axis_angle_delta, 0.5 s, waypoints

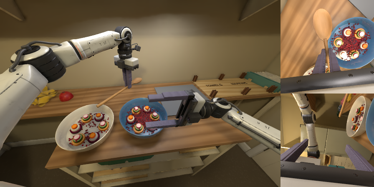R 369 43 1084, -37 93 2, -1 2 -100, 128. L 592 213 1032, 0 0 -100, -37 -93 0, 11. Base. Head 15 38. Camera 154 22 1338, 76 20 -61, 26 -97 0

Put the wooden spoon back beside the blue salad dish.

right position: 0.1 -0.5 0.0; rotation: 0.06 0.25 -0.97 0.1
left position: -1.3 3.2 -0.1; rotation: -0.24 -0.26 -0.94 0.4; gripper: 0.0
base: 0.0 0.0 -3.7
head: -0.1 0.0
